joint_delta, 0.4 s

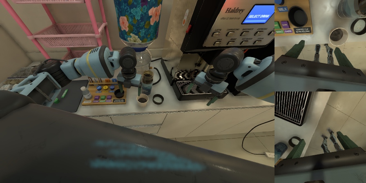R joints 89 43 -78 102 86 -98 92, 450 -216 161, 0 0 -100, -56 -83 0, 100. L joints 84 36 -76 109 82 -100 72, 408 145 142, 0 1 -100, 1 -100 -1, 94. Torso joints 520. Base. Head 15 49. Camera 83 20 541, 64 17 -75, 25 -97 0

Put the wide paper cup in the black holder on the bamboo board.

R500500500500500500501500 L488376477385453520515500 B500500500 E501500
